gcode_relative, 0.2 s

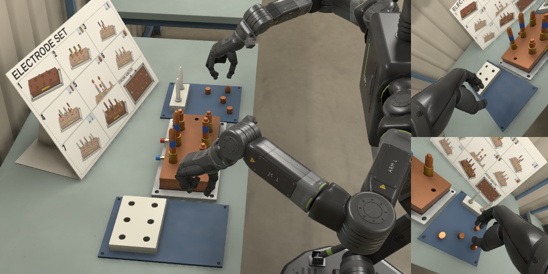R 475 -298 102, 0 0 -100, 100 -1 0, 26, tips 14 26 125, 24 68 126, 6 67 125, -10 40 66, -21 39 60. L 482 322 179, 0 0 -100, -94 34 0, 26, tips 15 -26 125, 23 -67 125, 6 -68 125, -10 -40 66, -22 -39 59. Base. Camera 359 1396 1192, 8 -78 -62, -99 -10 0

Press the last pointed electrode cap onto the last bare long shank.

T1 G91 G1 X-10.2 Y-30.0 Z-21.7 A0.0 B0.0 C0.0 S25.7
T2 G91 G1 X0.0 Y0.0 Z0.0 A0.0 B0.0 C0.0 S26.0
